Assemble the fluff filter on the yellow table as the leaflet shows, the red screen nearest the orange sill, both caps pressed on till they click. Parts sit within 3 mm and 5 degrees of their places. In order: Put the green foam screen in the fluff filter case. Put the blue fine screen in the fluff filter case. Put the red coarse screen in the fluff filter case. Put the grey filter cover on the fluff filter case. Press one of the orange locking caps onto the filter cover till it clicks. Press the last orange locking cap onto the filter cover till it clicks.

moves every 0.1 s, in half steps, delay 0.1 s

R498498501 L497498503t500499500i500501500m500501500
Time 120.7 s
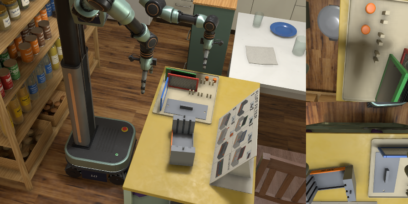C545 R496791574500600500519500598126t500425646i512574647m488574647e453670551 L582826664500600500481500402126t500575645i512426647m488426647e509763695

L494496513500506500500t500491500i500509500m500509500
L491494531501518498500t500488500i500512500m500512500
L483492556501532498500t500489500i500511500m500511500
L476490579501546498500t500492500i500511500m500511500
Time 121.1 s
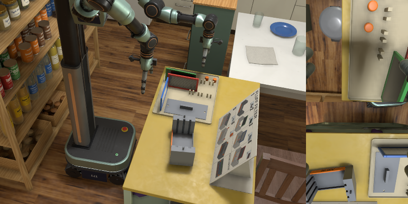C545 R496792574500600500519500598126t500425646i512574647m488574647e453670551 L581826669501600500470501405109t500564646i512438647m488438647e505768697

L472488592501554498500t500493500i500511500m500511500
L471490596501558498500t500494500i500511500m500511500
R497498503 L472490594501558498500t500494500i500511500m500511500
L474490593501558496500t500494500i500511500m500511500
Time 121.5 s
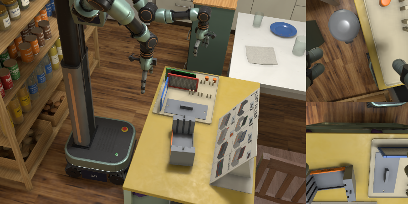C545 R496791574500600500519500598126t500425646i512574647m488574647e453670551 L575823690503600500431502427085t500555646i512452647m488452647e498780707

L474488593501558496500t500493500i500511500m500511500
L472488594501558498500t500492500i500511500m500511500
L472488594501558498500t500491500i500512500m500512500
L474490594501556498500t500491500i500512500m500512500
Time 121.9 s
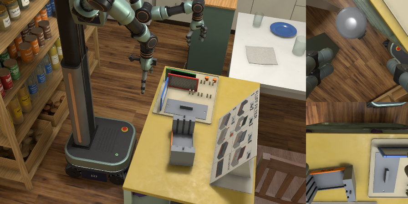C545 R496791574500600500519500598126t500425646i512574647m488574647e453670551 L570821706505600499410504456066t500547646i512464647m488464647e492786721

L473490596501558498500t500491500i500512500m500512500
L474488594499558498500t500490500i500513500m500513500
L475490582498550499500t500488500i500511500m500511500
L481492563498538499500t500488500i500506500m500506500
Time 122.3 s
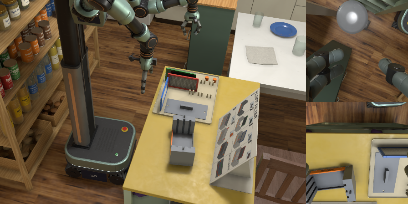C545 R496791575500600500519500598126t500425646i512574647m488574647e453670551 L565819726506600496400506497036t500533646i512480647m488480647e488788741

L488494538500524500500t500487499i500504499m500504499
L493496515500510500500t500496499
L497498503t500493498i500507498m500507498
Lt500496500i500501500m500501500
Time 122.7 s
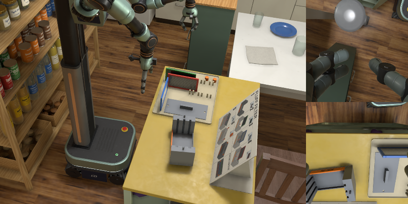C545 R496791574500600500519500598126t500425646i512574647m488574647e453670552 L564819729506600495400506505022t500523645i512484646m488484646e487787747

Li500499501m500499501
Li500498501m500498501
Lt500494498i500504499m500504499
L495498503t500498500i500499500m500499500
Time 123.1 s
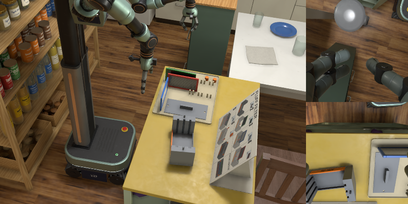C545 R496791574500600500519500598126t500425646i512574647m488574647e453670552 L564819730506600495400506504016t500518645i512485646m488485646e487787747

hold
hold
hold
B500499499
B500494496
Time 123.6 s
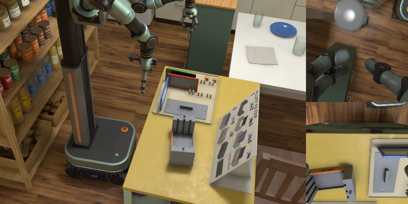C545 R496791574500600500519500598126t500425646i512574647m488574647e453670551 L564819730506600495400506504019t500519645i512482647m488482647e487787747

B500485491
B500474484
L497494491 B499463478
B499453472
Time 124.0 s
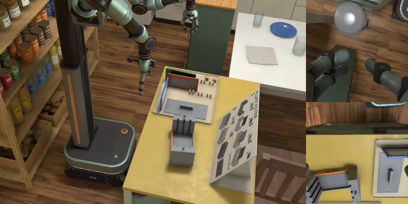C545 R492791567500600500522501597126t500425646i512574647m488574647e446670541 L565819720505600494400506507019t500519645i512482647m488482647e488787735

B498445467
B498438461
B497434459
B497430457
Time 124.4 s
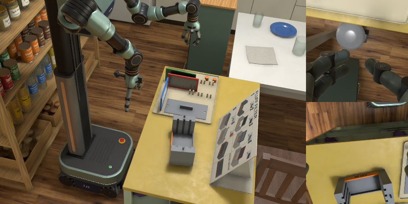C545 R475792536500600500532500595126t500425646i512574647m488574647e426670515 L563819681505600494402506517019t500519645i512482647m488482647e488787704

B497429457
B497428455
B497428455
B497433459
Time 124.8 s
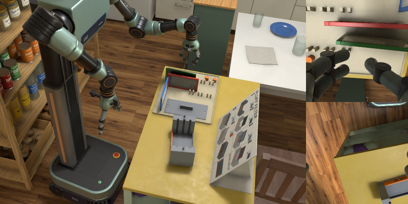C545 R451791502500600500543500590126t500425646i512574647m488574647e399670488 L555819635504600494405506529019t500519645i512482647m488482647e484787667

B498437461
B498445466
B499451469
B499461476
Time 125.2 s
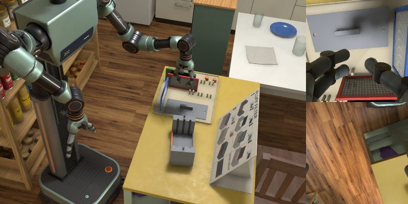C545 R423792473500600501554499584126t500425646i512574647m488574647e375670468 L543818593504600494409506540019t500519645i512482647m488482647e477787638

B500471482
B500482489
B500492495
hold
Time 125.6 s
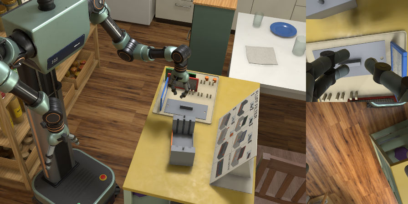C545 R414792464500600501557499582126t500425646i512574647m488574647e366669461 L538819580503600494410506544019t500519645i512482647m488482647e474787627

hold
hold
hold
hold
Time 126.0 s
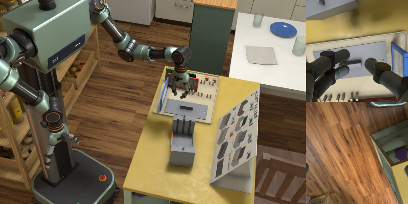C545 R415791466500600500557500582126t500425646i512574647m488574647e366670461 L539819581503600493410506544019t500519645i512482647m488482647e474787627

hold
hold
hold
hold
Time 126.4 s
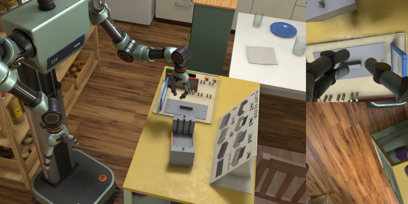C545 R414792465500600500557500582126t500425646i512574647m488574647e366670461 L538819580503600493410506544019t500519645i512482647m488482647e474787627

L502500521500512500500
L504500543498524499500
L508500569498540499500
L511502587496550499500
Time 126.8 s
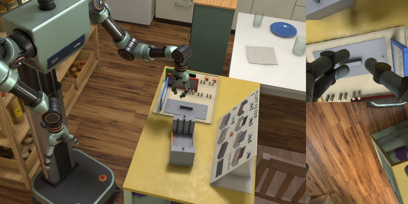C545 R414792465500600500557500582126t500425646i512574647m488574647e366670461 L539819586503600493416506553019t500519645i512482647m488482647e476785636

L512502598496556499500
L514504600496558501500
L514504600496558501500
L514504600496558501500
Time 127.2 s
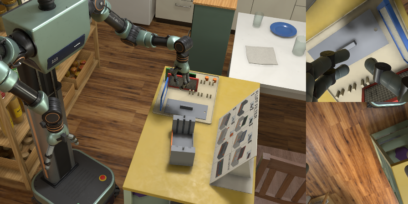C545 R414791465500600500557500582126t500425646i512574647m488574647e366670461 L542820608499599489447508585019t500519645i512482647m488482647e478775658

L512504598498558501500
L511504595498558501500
L512506598498560501500
L512508598498560501500
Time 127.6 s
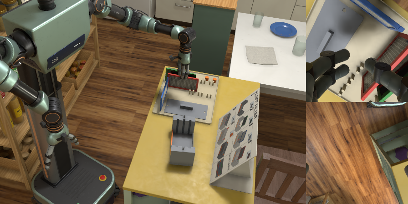C545 R414791465500600500557500582126t500425646i512574647m488574647e366670461 L545821625494599489480510598019t500519645i512482647m488482647e479763671

L512510598498558501500
L512514593498556501500
L509518576498544501500
L504522549500530500500
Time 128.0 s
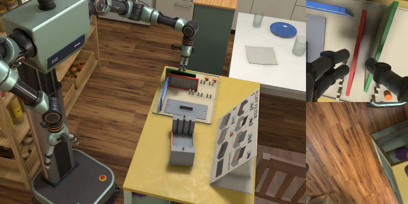C545 R414791465500600500557500582126t500425646i512574647m488574647e366670461 L548825646488599490522512597019t500519645i512482647m488482647e479757676

L501516523500516500500
hold
hold
hold
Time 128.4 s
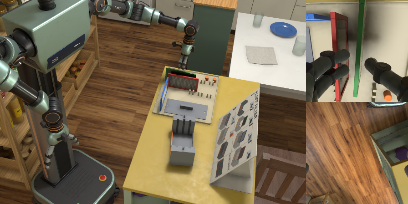C545 R415791465500600500557500582126t500425646i512574647m488574647e366670461 L548827649487599491529513595019t500519645i512482647m488482647e480758675

hold
hold
L496496501
L496496499
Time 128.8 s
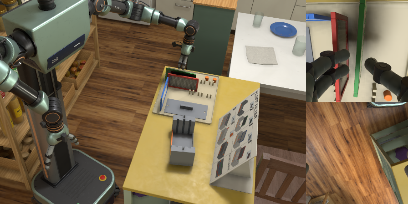C545 R414791465500600500557500582126t500425646i512574647m488574647e366670461 L548827649487599491529512595019t500519645i512482647m488482647e480758675

hold
hold
hold
L496520501
L494542500
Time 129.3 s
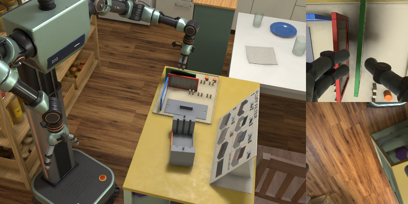C545 R414791465500600500557500582126t500425646i512574647m488574647e366670461 L548828649487599491529512595019t500519645i512482647m488482647e479759675

L492550500
L496542501502500499500
L498526501
hold
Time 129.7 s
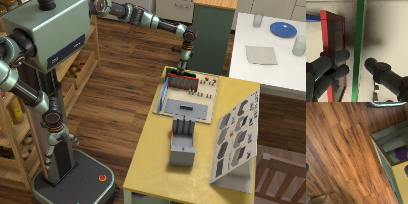C545 R415791465500600500557500582126t500425646i512574647m488574647e366670461 L547837649487599492529512595019t500519645i512482647m488482647e478764671

hold
hold
Lt500495500i500505500m500505500
hold
Lt500495500i500505500m500505500
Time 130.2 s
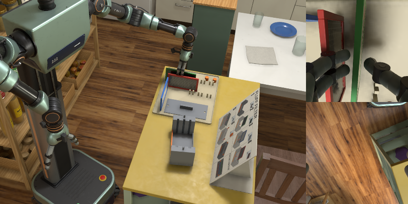C545 R414791465500600500557500582126t500425646i512574647m488574647e366670461 L548837649487599492529511595012t500515645i512486647m488486647e478764671

Lt500495500i500505500m500505500
Lt500495500i500505500m500505500
Lt500495500i500505500m500505500
Lt500499499i500501499m500501499
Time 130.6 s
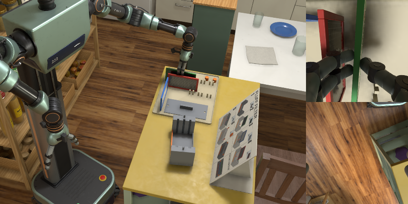C545 R414791465500600500557500582126t500425646i512574647m488574647e366670461 L548837648487599492529511595005t500512646i512489647m488489647e478764671

Lt500491496i500507497m500507497
Lt500483491i500513494m500513494
Lt500477488i500517492m500517492
L496486499t500479488i500517492m500517492
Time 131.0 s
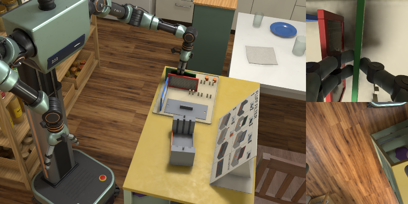C545 R415791465500600500557500582126t500425646i512574647m488574647e366670461 L548837649487599492529511595002t500510645i512490646m488490646e478764671

L496464499i500518492m500518492
L498434499
L501408496498498499500t500479489
L505396485499492498500
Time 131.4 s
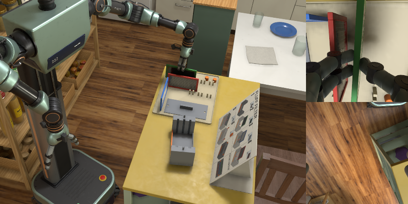C545 R414791465500600500557500582126t500425646i512574647m488574647e366670461 L548826648488599492528512595002t500510645i512491646m488490646e479757676

L510396467497482495500
L516402446496474493500
L521416431494466492500
L523430417494460492500
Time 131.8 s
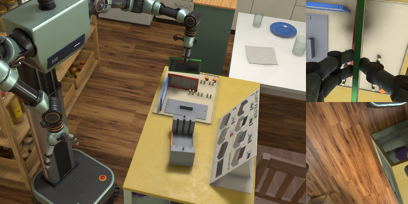C545 R414791465500600500557500582126t500425646i512574647m488574647e366670461 L552805636495599487509513599002t500510645i512491646m488491646e482749679

L524444407494454492500
L521456404492452493500
L518466399491452495500
L513474395490452497500
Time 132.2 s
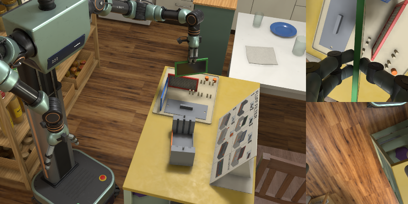C545 R415791465500600500557500582126t500425646i512574647m488574647e366670461 L557797619503598483481518597002t500510645i512491646m488491646e487758667

L510482390490450497500
L506486391492450500500
L502490390492452500500
L498494389493452502500
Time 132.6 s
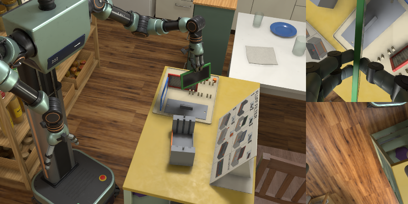C545 R415791465500600500557500582126t500425646i512574647m488574647e366670461 L559794593511597479446524581002t500510645i512491646m488491646e490769646

L495500390493452504500
L492502389492454506500
L489504390494456507500
L484506393496456507500
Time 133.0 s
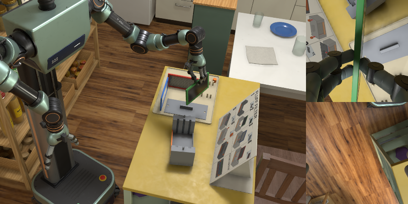C545 R414791465500600500557500582126t500425646i512574647m488574647e366670461 L558795570514597479422523557002t500510645i512491646m488491646e489775623

L481510390496456507500
L478514393498458508500
L478516393497458510500
L476518393499458510500
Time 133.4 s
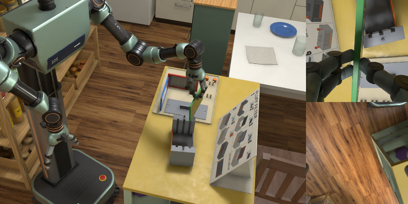C545 R414791465500600500557500582126t500425646i512574647m488574647e366670461 L554799548513597481407518531002t500510645i512491646m488491646e485774601

L474524398499460510500
L474528413500466508500
L481530438500476506500
L489520467499486504500
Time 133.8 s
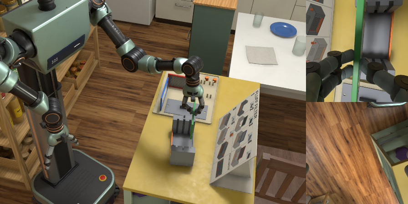C545 R414792465500600500557500582126t500425646i512574647m488574647e366670461 L550805531511598485401512510002t500510645i512491646m488491646e481770586

L495510490
hold
hold
hold
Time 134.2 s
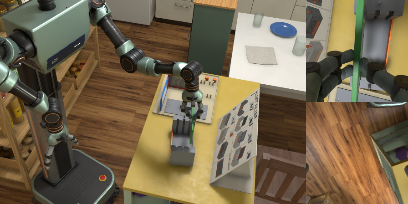C545 R414791465500600500557500582126t500425646i512574647m488574647e365670461 L549806531511598484401512508002t500510645i512491646m488491646e481770585

hold
hold
hold
L501498504
hold
